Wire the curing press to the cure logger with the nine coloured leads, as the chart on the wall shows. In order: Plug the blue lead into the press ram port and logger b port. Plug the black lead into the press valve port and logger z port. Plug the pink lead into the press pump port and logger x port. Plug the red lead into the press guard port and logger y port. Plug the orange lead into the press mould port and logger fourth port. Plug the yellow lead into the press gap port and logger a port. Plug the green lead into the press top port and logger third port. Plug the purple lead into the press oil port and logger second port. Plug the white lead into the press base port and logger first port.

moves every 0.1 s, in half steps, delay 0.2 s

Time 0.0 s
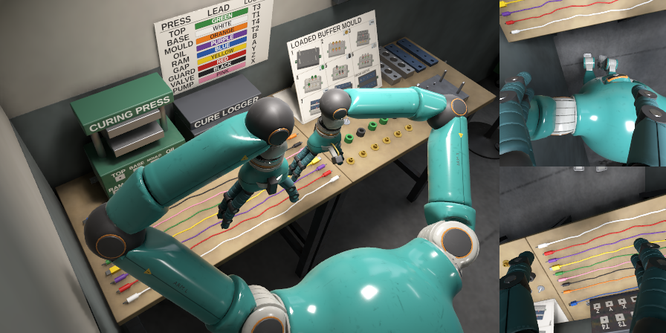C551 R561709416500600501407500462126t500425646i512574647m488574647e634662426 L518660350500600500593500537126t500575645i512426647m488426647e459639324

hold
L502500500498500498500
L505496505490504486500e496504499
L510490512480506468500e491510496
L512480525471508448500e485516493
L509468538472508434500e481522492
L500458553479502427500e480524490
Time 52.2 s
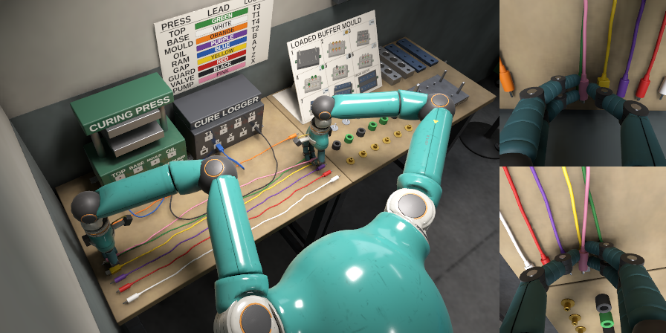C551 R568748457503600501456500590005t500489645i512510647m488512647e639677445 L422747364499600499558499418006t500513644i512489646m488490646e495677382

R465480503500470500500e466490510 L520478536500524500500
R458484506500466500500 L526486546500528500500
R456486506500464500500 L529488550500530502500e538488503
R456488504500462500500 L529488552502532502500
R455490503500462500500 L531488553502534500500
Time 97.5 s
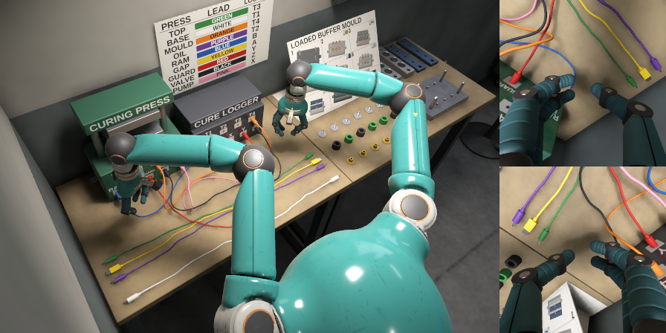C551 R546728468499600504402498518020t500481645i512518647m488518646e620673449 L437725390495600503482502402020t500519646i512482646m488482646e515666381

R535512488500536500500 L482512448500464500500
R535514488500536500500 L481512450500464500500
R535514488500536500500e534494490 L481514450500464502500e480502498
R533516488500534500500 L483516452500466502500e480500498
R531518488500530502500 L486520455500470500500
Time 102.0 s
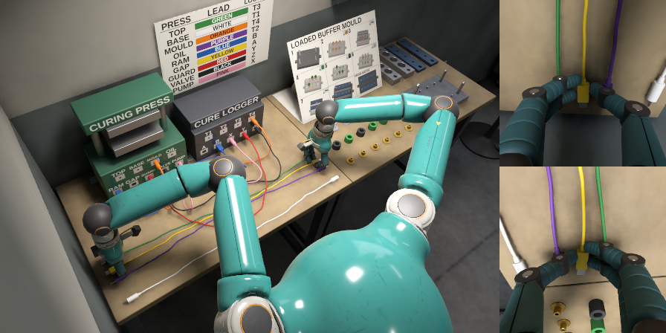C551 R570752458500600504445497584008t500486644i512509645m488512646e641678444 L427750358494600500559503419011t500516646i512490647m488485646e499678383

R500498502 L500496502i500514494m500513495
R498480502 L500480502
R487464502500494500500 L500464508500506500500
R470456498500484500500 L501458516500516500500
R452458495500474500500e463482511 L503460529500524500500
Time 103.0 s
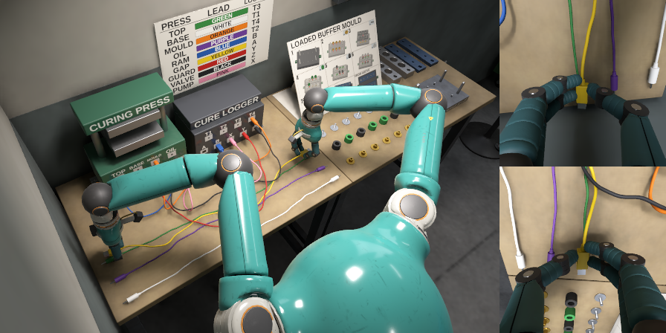C551 R557740457499600505426496568008t500486644i512510646m488513646e631674447 L428738366494600501539504408007t500513644i512491646m488486646e504672382

R429476488502462500500 L506480544500536500500e513484496
R431482489502462500500 L506482542500536500500e509490498
R431486489500462500500 L507486540500536500500e509490498
R431488489500462500500 L507488540502536500500
R431490487500462500500 L509490540502536500500
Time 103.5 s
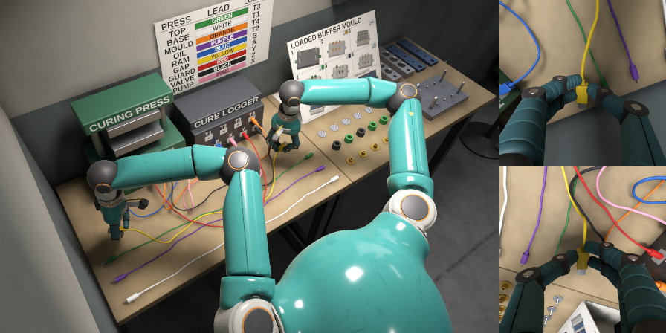C551 R538732454498600505407496538008t500486644i512510646m488513646e614673450 L429732378494600503505503400007t500513644i512491646m488486646e507669382

R431490487502462502500 L509492540500536500500
R431490489502462502500e439494490 L509492540500538500500
R433490489502462500500 L507492538500538500500
R433490487500462500500 L507492538500536500500
R431490487500462500500 L507492538500536500500
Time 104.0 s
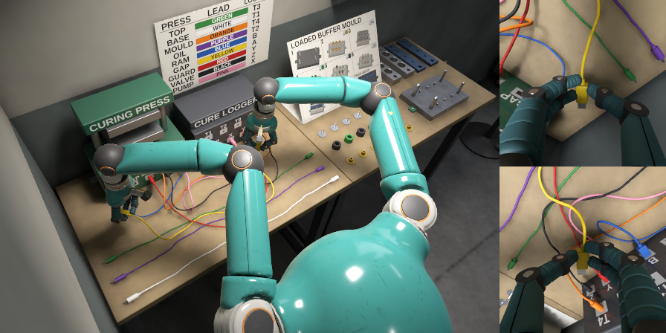C551 R520729452496600505400496503008t500486644i512510646m488513646e596673449 L431729389494600505471503404007t500513644i512491646m488486646e509667381

R433492489502462500500 L509492540500536500500
R433490487502462502500 L509492540500536498500
R431490487500462502500 L509492540502538498500
R431490489500462500500 L507492538502536500500
R436502492502466500500 L505496538500534500500
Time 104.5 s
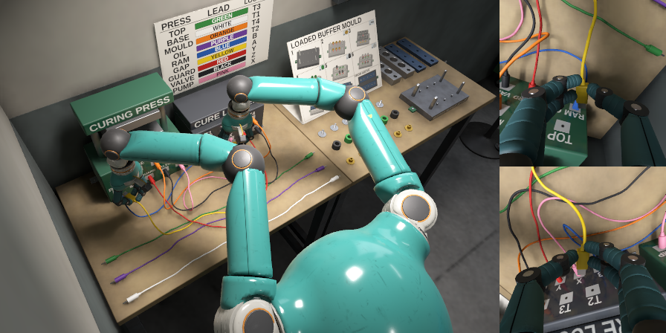C551 R501727448495600504405497468008t500486644i512510646m488513646e578674444 L434727399496600506441502419007t500513644i512491646m488486646e509667381

R446520496502472502500 L503508537500532500500e488502500
R461538503502478502500e463518481 L500524533502526500500e487508502
R478548510502488500500 L495538526502516500500e487514504
R490550512500494500500 L493548517500510500500
R491552513500496500500 L491550515500506500500
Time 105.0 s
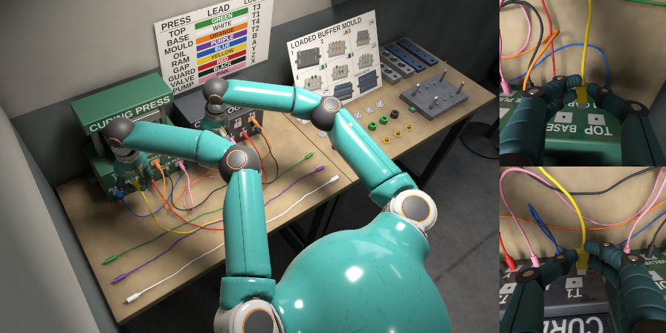C551 R486730447494600503418497442008t500486644i512510646m488513646e563677437 L435728409497600507419502441007t500513644i512491646m488486646e507667381

R492550511500496502500 L493548513500504500500
R494542509502496500500 L494540509500504500500
R497528507 L495528505
R498512502500498500500
hold
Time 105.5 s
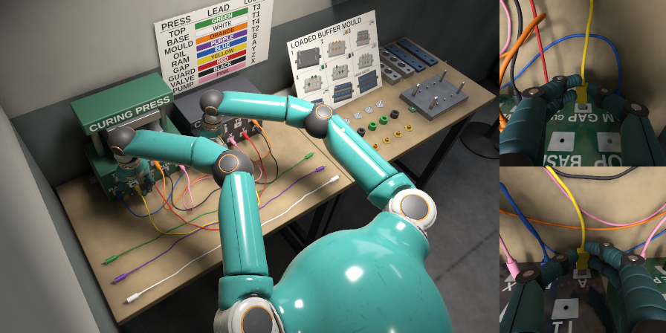C551 R484742450494600503421497438008t500486644i512510646m488513646e560684436 L433740413498600507416502446007t500513644i512491646m488486646e503674383

R500500500
L500500500
R500500500498498502500 L498500502502500498500
R500498502495494503500 L496500501507498493500
R501498504493492503500 L493500503508498491500
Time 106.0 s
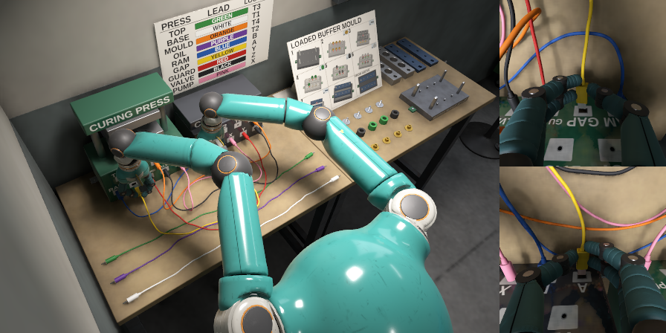C551 R483744451494600503422497437008t500486644i512510646m488513646e560685436 L432741413498600508416502447007t500513644i512491646m488486646e503675383

R501498504493492505500 L495500505
R501500504495494503500 L497502507500500498500
R499500504498496502500 L497500507
R495500503 L495500505
R495500505 L495500505
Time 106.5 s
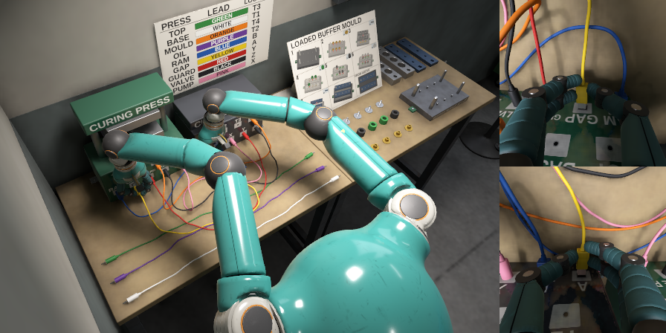C551 R483744451491600497426492433008t500486644i512510646m488513646e561687437 L431742415502599511416508446007t500513644i512491646m488486646e499674382

R497500507 L497500506
R497498507
R495500505 L497500504
hold
hold
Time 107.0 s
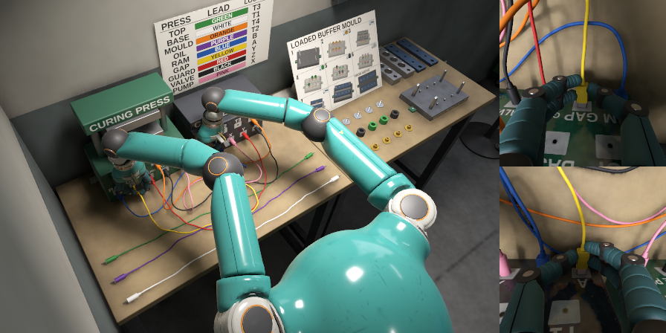C551 R482744452491600497427491433008t500486644i512510646m488513646e560687436 L430742415502599511416508446007t500513644i512491646m488486646e498675382

hold
R496500509 L497498507
R493500513 L491498513
R491502517 L489498514
R489502516 L489498514
R488502518 L488498518
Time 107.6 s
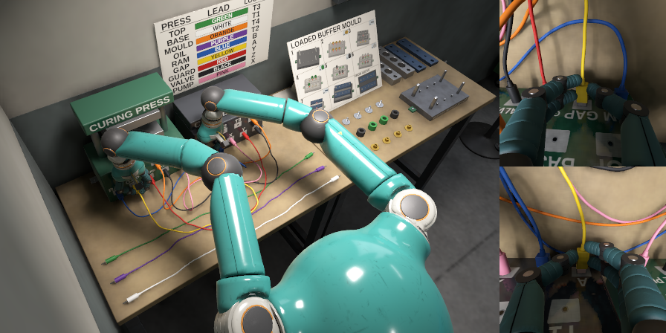C551 R482744453491600497427491433008t500486644i512510646m488513646e558687435 L430741416502599511416508446007t500513644i512491646m488486646e497675382

R488502522 L488500520
R488502522 L488500518
hold
L491500513
hold
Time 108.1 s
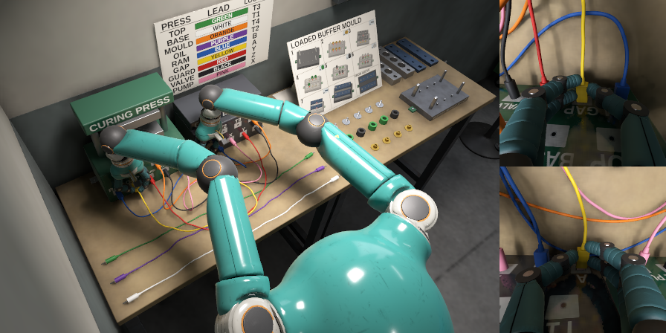C551 R481744454492600496427491432008t500486644i512511646m488512646e555688432 L429741418503599510416508446007t500513644i512491646m488486646e494676381

hold
R494502511 L494498509
R497502507 L497498506
R499502504 L500498502
R502502502 L500498500
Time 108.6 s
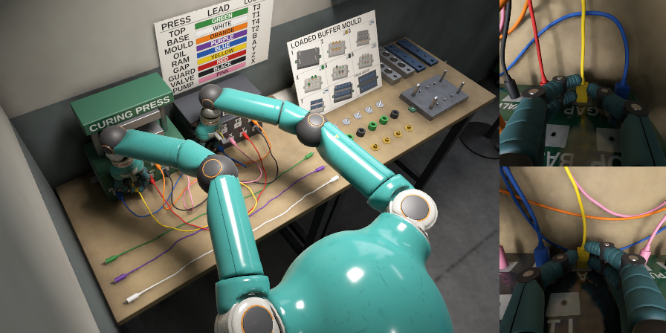C551 R481744455492600496427491432008t500486644i512510646m488512646e555688432 L429741418503599510416508446007t500513644i512491646m488486646e495676382

R502502500 L502498498
R502502500
hold
Rt500511496i500491497m500490496
hold
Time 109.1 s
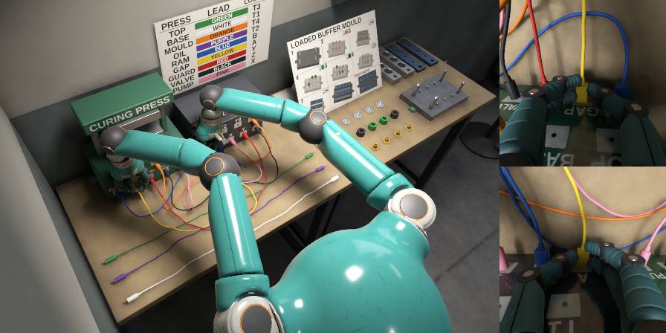C551 R481744454491600497427491433008t500486644i512510646m488512646e557688434 L429741417502599511416508446007t500513644i512491646m488486646e496675382

hold
Rt500510496i500493497m500491497 Lt500485493i500512495m500512495
Rt500504498i500499498m500497498 Lt500493497i500504498m500506498
Rt500497501i500505500m500503500 Lt500502500i500495500m500498500
Rt500495501i500507501m500505500 Lt500506501i500491500m500496500
Rt500494501i500507501 Lt500506501i500491501m500496500
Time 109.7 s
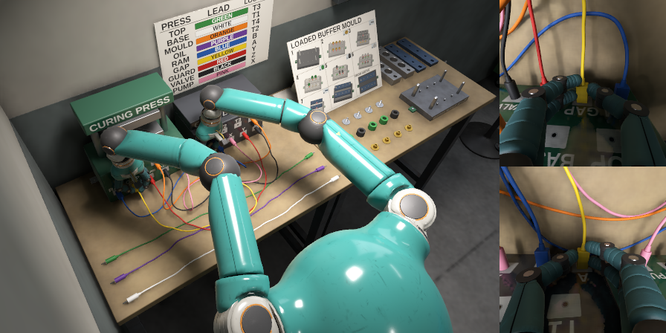C551 R481744455491600497427492433010t500486644i512512646m488514646e558688434 L429741417502599511416508446009t500514645i512490646m488485646e496675382

Rm500503500 Lt500505501m500497500
Rt500498500i500502500 Lt500502500i500498500m500499500
hold
R500488498t500501500 L500490498t500499500
R503470494 L503472494
R516450493500506500500 L505452485500492500500
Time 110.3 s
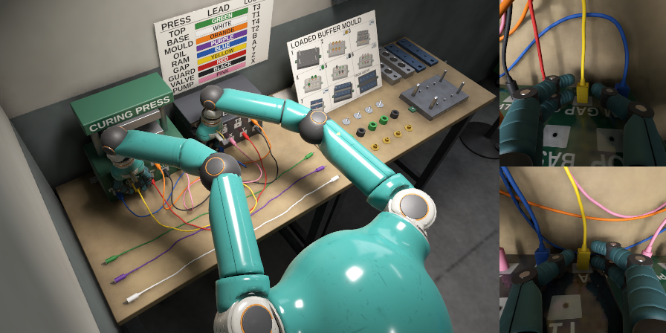C551 R481744455491600497426492433021t500480645i512518647m488518647e558688434 L429741417502599511416508446021t500520645i512482646m488482646e497675382

R534438490500516498500 L506440469498482500500
R552432492500526498500m500499500 L506438456498472500500
R567430492498532498500e571448534 L506446448496466499500e515480499
R574446496498536498500e576452531 L502462449496462499500e518472493
R577472504499538496500 L497482453496460499500
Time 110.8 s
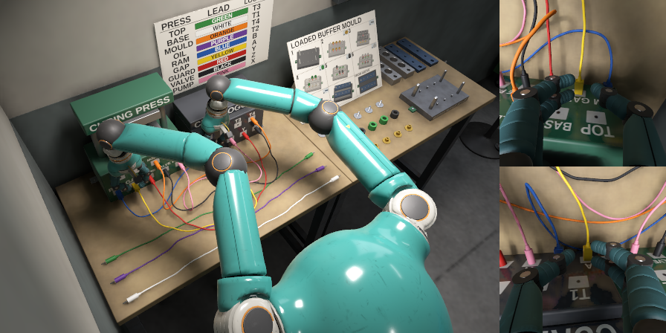C551 R488731453491600499420492441020t500481645i512518647m488519647e565681439 L431729411501599511423508437020t500519646i512482646m488482646e501668381

R575494510499538496500 L492494458498460500500
R575510514496538497500 L489508461496462499500
R572512518498538498500 L489508461496462499500
R572512518499538496500 L489510461496462499500
R572512516499540496500e567492511 L489512463496460499500
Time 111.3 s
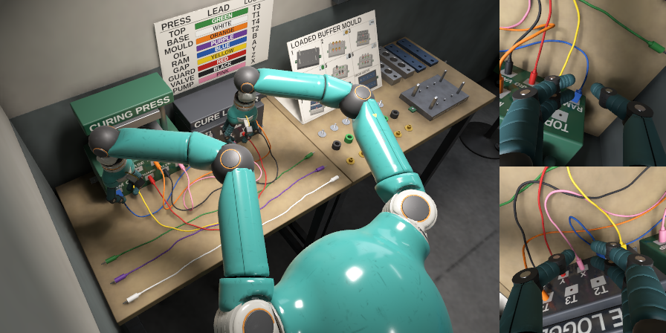C551 R508725454493600500404493472020t500481645i512518647m488518647e586674447 L430724399499600509451507413020t500519646i512482646m488482646e503665380

R570512516498540498500 L489510463498462500500
R570510516498538498500 L489510463498462500500
R572512516499538496500 L489510463496462499500e494500499
R572512516499538496500 L489510463496462499500e494506501
R572512516498538498500 L491510462496460499500e494506501
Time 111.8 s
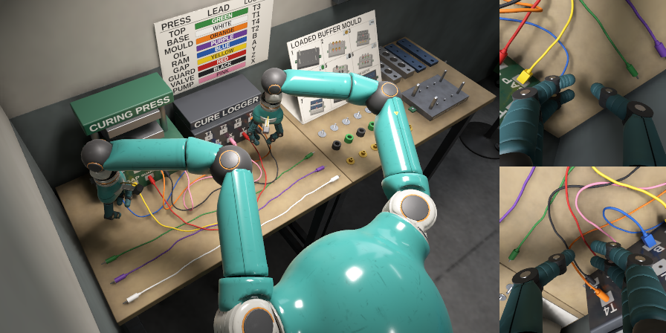C551 R527728458495600502400495508020t500481645i512518647m488518647e604673450 L427727389498600506485506401020t500519646i512482646m488482646e502667381

R572512516498538498500 L491514462496462499500
R572512516499538496500 L491512464498464500500
R570516516499538496500 L489516463498466502500
R564520514500536498500 L491518464498468502500
R557526513500532498500 L492522466496468499500
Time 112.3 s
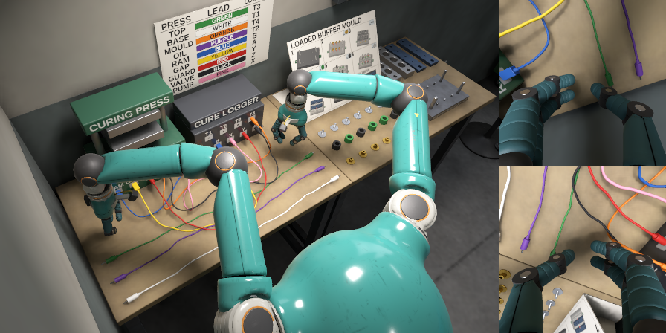C551 R547731462498600502409498542020t500481645i512518647m488518647e622673449 L424730378498600503520503402020t500519646i512482646m488482646e500669381

R551532510498530498500 L492524466498470500500
R543536508498526498500 L492530466498474500500
R537538507500524498500 L494534466498476500500
R530536504500522498500 L496534469498478500500
R524530503500518498500 L497528475498482500500
